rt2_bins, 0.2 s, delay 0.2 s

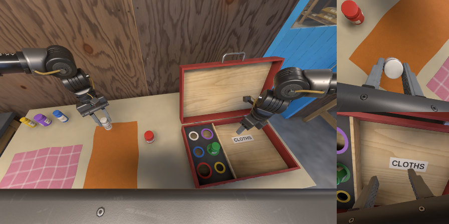R 418 -370 127, 1 0 -100, 49 -87 0, 57. L 434 300 172, -30 -22 -93, -60 80 1, 34. Base. Head 0 54. Camera 124 1 675, 59 0 -81, 0 -100 0

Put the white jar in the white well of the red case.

0 128 128 128 128 128 128 123 127 88 128 128 128 154 254 128 128 128 128 128
